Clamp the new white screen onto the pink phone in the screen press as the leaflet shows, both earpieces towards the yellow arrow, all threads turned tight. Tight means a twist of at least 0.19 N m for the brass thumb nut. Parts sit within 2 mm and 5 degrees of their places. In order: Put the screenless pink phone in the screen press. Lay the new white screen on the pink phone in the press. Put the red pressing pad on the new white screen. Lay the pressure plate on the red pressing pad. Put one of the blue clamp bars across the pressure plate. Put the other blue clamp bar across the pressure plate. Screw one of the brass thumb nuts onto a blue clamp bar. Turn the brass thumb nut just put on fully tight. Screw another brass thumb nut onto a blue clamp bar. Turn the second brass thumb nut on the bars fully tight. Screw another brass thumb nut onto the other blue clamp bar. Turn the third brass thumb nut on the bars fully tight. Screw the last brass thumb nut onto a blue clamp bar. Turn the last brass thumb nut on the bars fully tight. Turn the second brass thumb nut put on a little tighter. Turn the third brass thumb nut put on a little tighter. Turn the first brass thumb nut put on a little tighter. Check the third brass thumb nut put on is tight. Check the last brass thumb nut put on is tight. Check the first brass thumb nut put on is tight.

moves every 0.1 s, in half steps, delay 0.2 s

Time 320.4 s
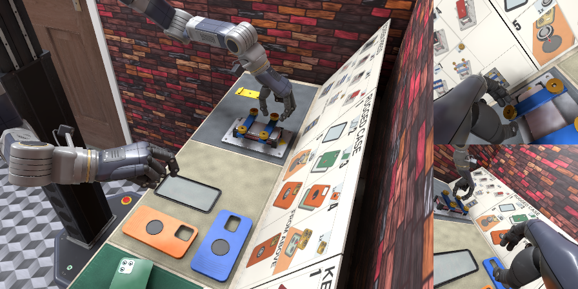C541 R466620367550585515581447525038t515520625i524573625m506573625r490540566l479539559e373623400 L536639445500600500408500539033t515478624i524430625m506430625r490460566l478462559e465600517

Lt500497500i500505500m500505500
Lt500497500i500505500
Lt500497500i500505500m500505500
Lt500496500i500500499m500502500
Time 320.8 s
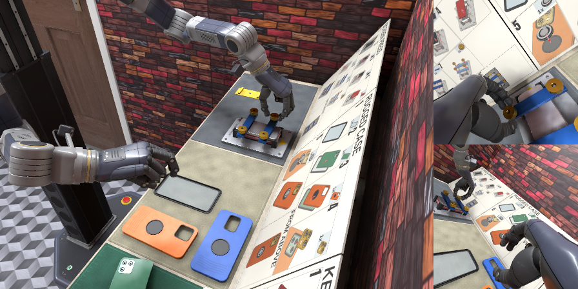C541 R466620366550585515581447525038t515520625i524573625m506573625r490540566l479539559e373623400 L536639445500600500408500539023t515473624i524436626m506436625r490460566l478462559e465600517

Lt500499500i500502499m500501500
Lt501486496i499509497m499506497r500500499l501499499
Lt502476492i498515496m499512495r500500497l501499498
Lm499512495l501499497
Lt502477492i497514496m500512495r500500497
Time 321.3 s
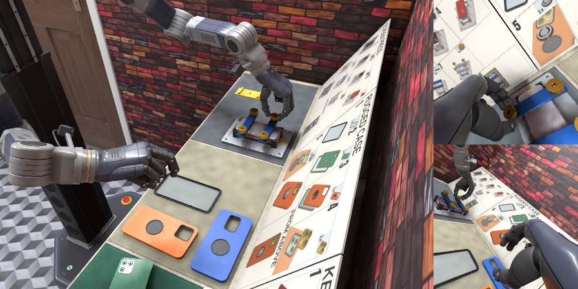C541 R466620366550585515581447525038t515520625i524573625m506573625r490540566l479539559e373623400 L536639445500600500408500539019t515471624i524437625m506437625r490459565l479461559e465600517

L497498500500524500500t502476491i497514495r500500497l500500498
L496498499500556500500t503475491l500500498
L496498499500572500500t502473489i497516494m500513494r500500497l500500498
L495498497500576500500t499470488i497519493m500514494l500499498
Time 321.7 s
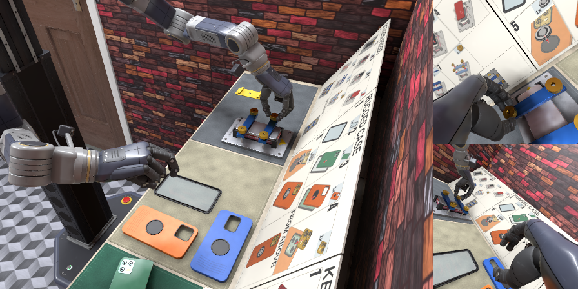C541 R466620366550585515581447525038t515520625i524573625m506573625r490540566l479539559e373623400 L536639445500600500414500550017t517470624i524437626m506439625r490459562l479460556e465598520

L493498495499578502500t497469487i497522492r500499497l500499498
L490498493499578502500m499512494l500499498
L489498492499558502500i497524491m499510494r500499497l500499498
L486496492499528502500t505470487i495527490m499511495
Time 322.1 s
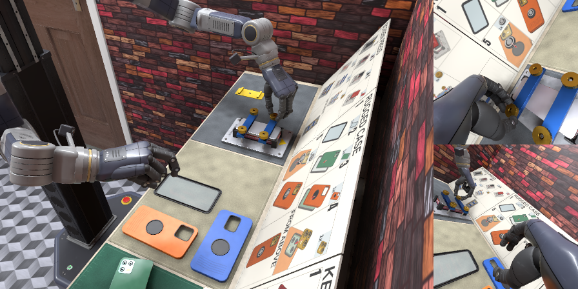C541 R466620367550585515581447525038t515520625i524573625m506573625r490540566l479539559e373623400 L538639446500600501453500588014t515468623i524435626m506442624r490459559l479460553e471591521

Lt511474489i495527489m500505498r500499498l500499499
Lt511479491i497522492m500509497
hold
Lt510485494i500518493m500506497r500500501l500500501
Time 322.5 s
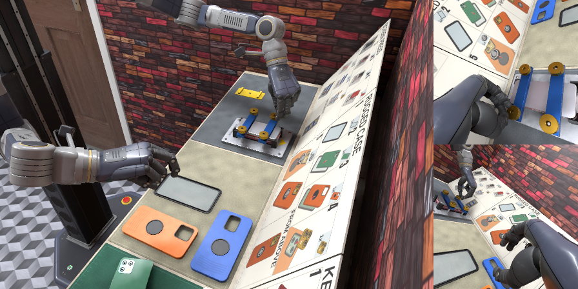C541 R466620366550585515581447525038t515520625i524573625m506573625r490540566l479539559e373622400 L538638445501600500470501596000t507457620i518439626m505447622r490458556l478458551e473590520

Lt508502501i500504498m500495501r500501504l501501504
Lt506517504i501492499m500485502r500502508l501502507
Lt505522505i502490500m500484503l500502504
Lt507525505i501489500m500487502
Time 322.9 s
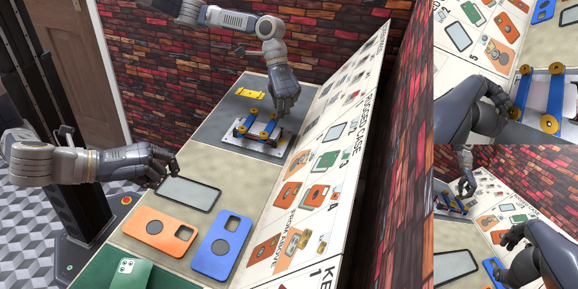C541 R466620366550585515581447525038t515520625i524573625m506573625r490540566l479539559e373623400 L538638445501600500471501596001t507457620i522438626m506444623r490459558l478459553e473590520

Lt510524504i500494500r500500502l500500502
Lt507511501i500498500r500500502
Lt502500500i500501500m500499500
Lt499495500l500500501
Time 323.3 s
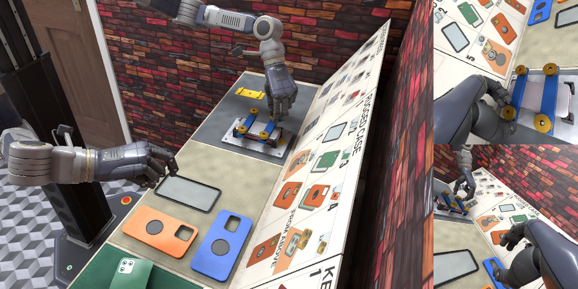C541 R466620367550585515581447525038t515520625i524573625m506573625r490540566l479539559e373623400 L536639445500600500471500596039t515482625i524427625m506429625r490460564l478460557e472590520

L497496500500498500500t498494500
L497498500500474500500e489502512
L497500500501440498500l501501501
L497500500501420498500
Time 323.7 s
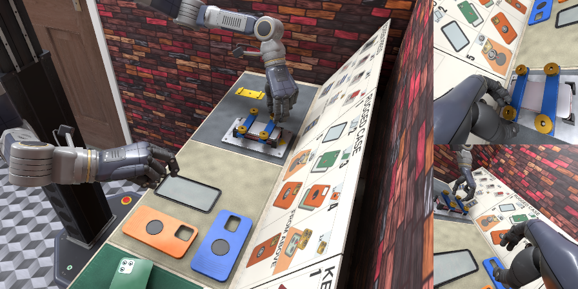C541 R466620367550585515581447525038t515520625i524573625m506573625r490540566l479539559e373623400 L536639445499600500468500595035t515479625i524428626m506429625r490460566l478460559e471590521

L497498498498416499500
L498496499500414500500
L498498499500408500500
L498498499500402500500
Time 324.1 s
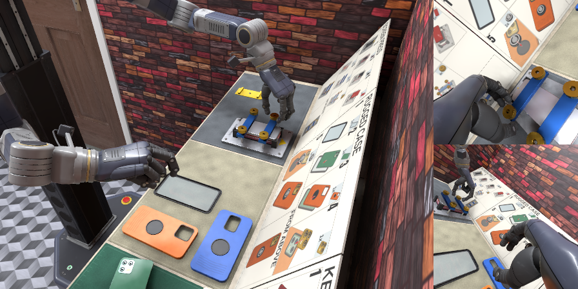C541 R466620367550585515581447525038t515520625i524573625m506573625r490540566l479539559e373623400 L536639445500600500421500562034t515478625i524429626m506429625r490460566l479461560e466596521

L498498499501402498500e517522434
L497500500503410500500
L499500502503446500500
L497500500502482501500
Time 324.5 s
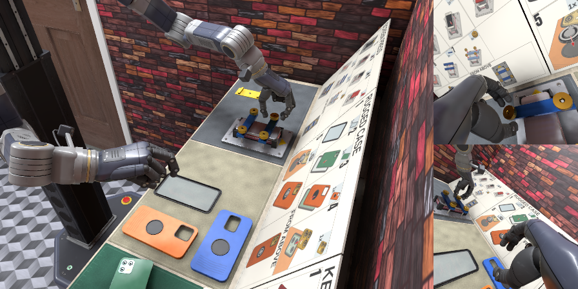C541 R466620366550585515581447525038t515520625i524573625m506573625r490540566l479539559e373622400 L536638445500600499400500495034t515478625i524429626m506429625r490460566l479461560e468602508

hold
L497500500500500500500
hold
Lt500493500i500506500m500505500
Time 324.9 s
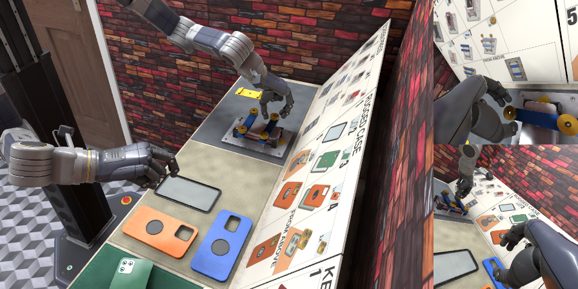C541 R466620366550585515581447525038t515520625i524573625m506573625r490540566l479539559e373622400 L536639445500600500402500479034t515478625i524429626m506429625r490460566l479461560e469602506

hold
L497498500i500506500m500505500
Lt500494500i500506500m500505500
Lt500499499i500506500m500505500
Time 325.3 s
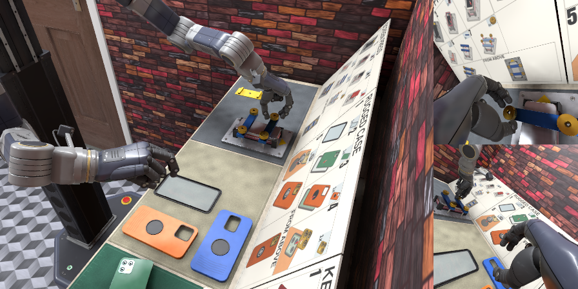C541 R466620366550585515581447525038t515520625i524573625m506573625r490540566l479539559e373622400 L536639445500600500402500479024t515473625i524434626m506433625r490460566l479461560e469602506

Li500504500m500505500
Lt500497499m500501500
Lt501482495i498508497m500505497r500500499l500499499
Lt503469490i497514495m499511495r500500497l500500497
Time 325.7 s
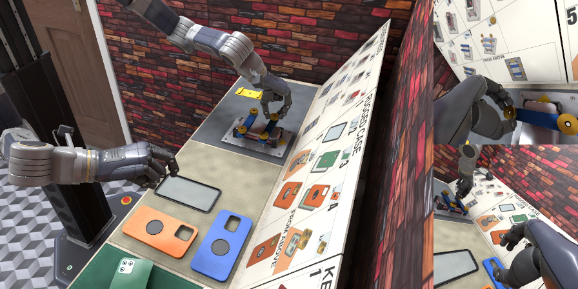C541 R466620366550585515581447525038t515520625i524573625m506573625r490540566l479539559e373622400 L536639445500600500402500479021t515473625i524437626m506437626r490460566l479461560e469602506

Lt504462484i497519493m499515493
L497498500500508500500i497519493m499515493r500500497l501500497
L499498502500542500500i497519492r500500497l501499497e490494535
L500498500500576500500t503473489i497515494m500512495
L500498500500590500500t502472489i497516494r500500497l500500498
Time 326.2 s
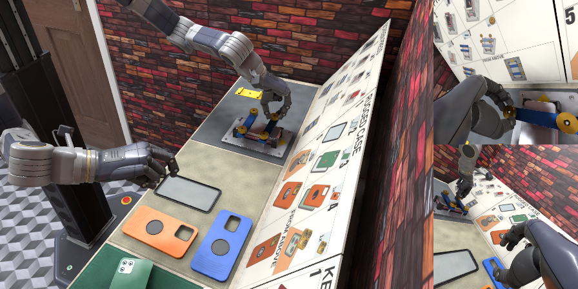C541 R466620366550585515581447525038t515520625i524573625m506573625r490540566l479539559e373622400 L536639445500600500401500486016t515469624i524437626m505438625r491460562l479461556e468602509

L498498499498594499500t498468486i497519493m501511495r500500497l500500498e496466558
L496500495498592499500t494466484i496522491m501511494l500500498
L495498494500590500500t491466485m501510495r499499498l500499498
L493498493499590502500i495524491m501508496
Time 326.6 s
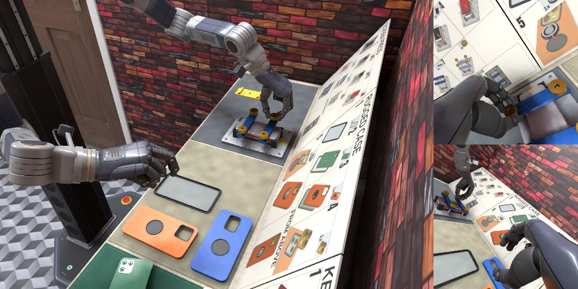C541 R466620367550585515581447525038t515520625i524573625m506573625r490540566l479539559e373623400 L537639446500600500413500550014t523468624i525435626m505442624r491460559l479460553e466596521

L492498490499590502500t491467485m501506497r499499499l500499499
L488498489499592502500t503470486i497529489m500504498r500499499l500499499
L481498492500596503500t511480490i499523492m499507497
L482500502502596501500t510487494m499512495r500499499l500499499
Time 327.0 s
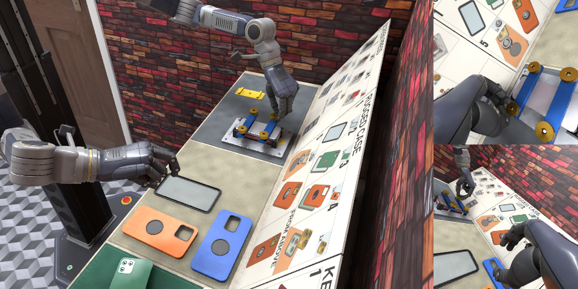C541 R466620366550585515581447525038t515520625i524573625m506573625r490540566l479539559e373623400 L538639445501600500462500592000t507449617i521438626m506444622r490459557l479459552e474588520

L486502510502590501500m499513494r500499499
L494502513500558503500t509487494i498516494m500515493e539470454
L498504513502522504500t508487493m499516492r500498499e518484478
Lt508486493e505496493
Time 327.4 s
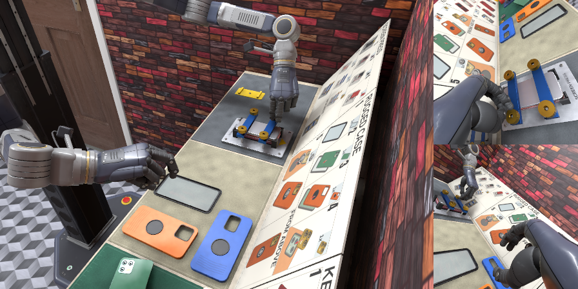C541 R465620366551585515581447524038t515520625i524573625m506573625r490540566l479539559e373622400 L536638443501600499527501596000t510446617i522445624m506441625r490458556l478458551e483582510

Lt507490495i499513494m498515493
L502508511503500500500t507493497i499510496m499513494r500500501
Lt506500500i500504498m500508496l500501501
L499510512t504517505i501492501m500497499r500503506l501502505
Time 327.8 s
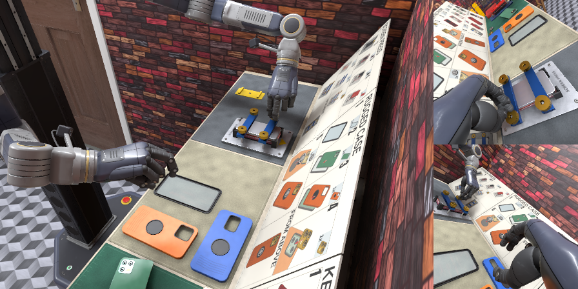C541 R465620366551585516581447525038t515520625i524573625m506573625r490540566l479539559e373623400 L536637444500600499531501595000t511446618i522447624m506441625r490457556l478458551e484582509

Lt503529506i502485501m500488500r500501506l501502507
Lt503529506m500487500r500501504l500501504
Lt502527505i501483501r500500502
Lt501529505i500492500r500500502l500500502
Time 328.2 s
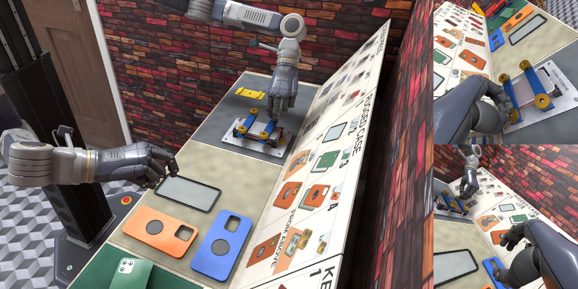C541 R466620367550585515581447525038t515520625i524573625m506573625r490540566l479539559e373623400 L536637444501600498531501595005t514456620i523438625m506435625r490459561l479460556e484582510

Lt501531505i500496500
Lt501534504i500501500r500500502
Lt502535504r500500502
Lt502537504l500501501
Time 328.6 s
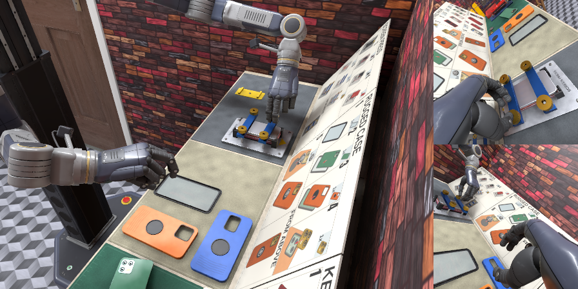C541 R466620366551585516581447524038t515520625i524573625m506573625r490540566l479539559e373623400 L536637443501600498531501595020t515463620i524427625m506428625r490458564l478460558e484582509

L499502519t502538504r500501501
L500492522t502538503r500501501
L498494513t501519500l501500500
L496496502502496501500t499487500
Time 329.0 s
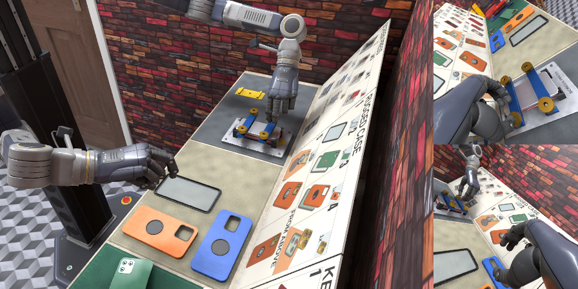C541 R466620366551585516581447525038t515520625i524573625m506573625r490540566l479539559e373623400 L536636444501600500531500595047t516491625i524429625m506428625r490459565l478461559e484581510

L496508499502466501500t498479500
L496518499502430501500t498481500e455532547
L497514500500412500500e448532554
L497504500500408500500e448526549
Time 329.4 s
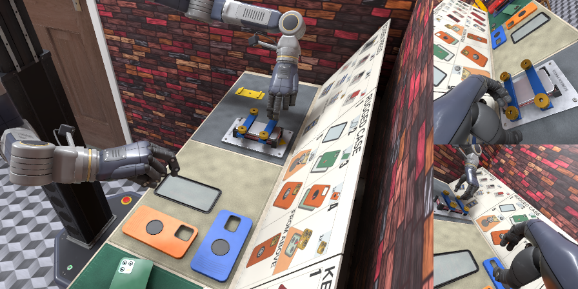C541 R466620367550585515581447525038t515520625i524573625m506573625r490540566l479539559e373623400 L536638445500600501513500599042t516485625i524429625m506428625r490460566l479461559e479585516

L496500499500410500500t500498500e453536528
L497498498500412500500e457544506
L498498496500412500500
L500498497501412498500
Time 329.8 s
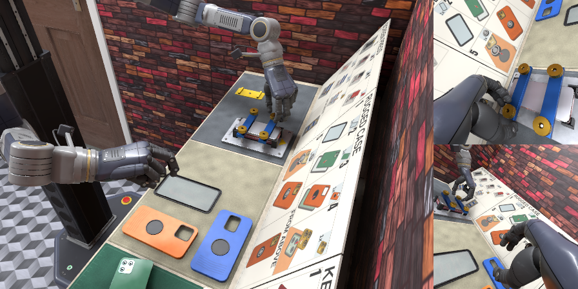C541 R466620367550585515581447525038t515520625i524573625m506573625r490540566l479539559e373623400 L536639445499600501448499585035t515479624i524429625m506428625r490460566l479461559e468593522

L500498500501410498500
L500498500500408500500
L497500500500406500500e512526440
L497500500503408500500
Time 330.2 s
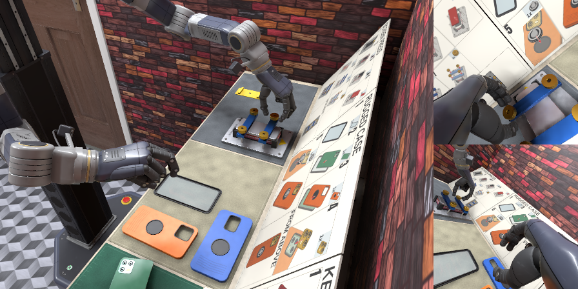C541 R466620366550585515581447525038t515520625i524573625m506573625r490540566l479539559e373622400 L536639445500600500409500542035t515478624i524429625m506428625r490460566l479461559e465599518

L499500502503434500500
L497502500502472501500
hold
hold
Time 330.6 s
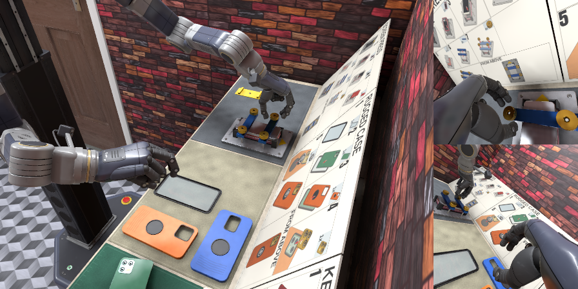C541 R466620366550585515581447525038t515520625i524573625m506573625r490540566l479539559e373623400 L537638445501600499402500480035t515478624i524429625m506428625r490460566l479461559e468603506

hold
L497498500
Lt500495500i500504500m500505500
hold
hold
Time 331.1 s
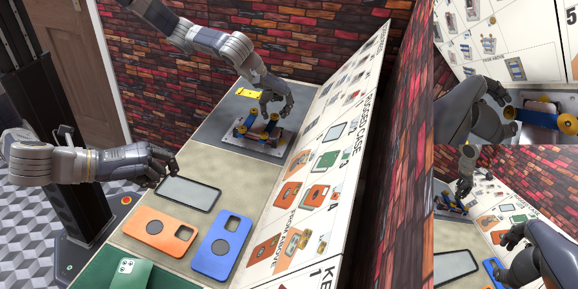C541 R466620366550585515581447525038t515520625i524573625m506573625r490540566l479539559e373623400 L536639445500600500402500480035t515478624i524429625m506428625r490460566l479461559e468603505

Lt500496500i500504500m500505500
Lt500496500m500505500
Lt500496500i500504500m500505500
Lt500501500i500504500m500505500
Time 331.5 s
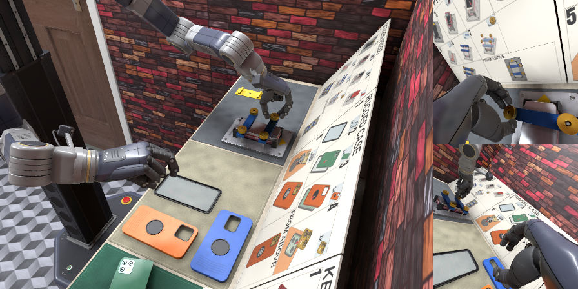C541 R466620366550585515581447525038t515520625i524573625m506573625r490540566l479539559e373623400 L536639445500600500402500480023t515473624i524434625m506435625r490460566l479461559e468603505

Lt500499500i500499500m500501500
Lt501485495i499505498m500507497r500500499l500500499
Lt503471489i498511496m499512494r500500497l500500497
L497500500500510500500t504465485i498516495m499516492
L498498499500546500500r500500497e488494535
L500498500500578500500i498516494r500500497l501499498
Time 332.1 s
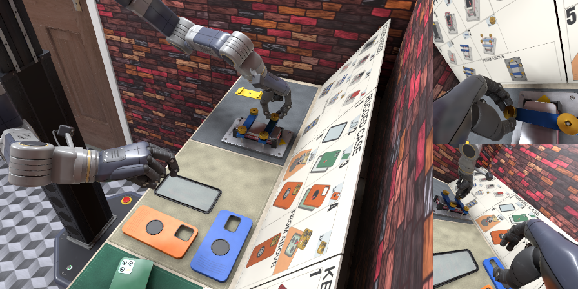C541 R466620366550585515581447525038t515520625i524573625m506573625r490540566l479539559e373623400 L536639445500600500402500481017t515469624i523436625m506438625r490460564l479461558e468603506

L500498500500590500500t502468486l501499498e486478561
L498498496498592499500t498468486i497517494r500500497l501499498
L496498495498592499500t494469486r500500497l500500498
L496498495498590499500t490470487i497519493m501511494l500500498
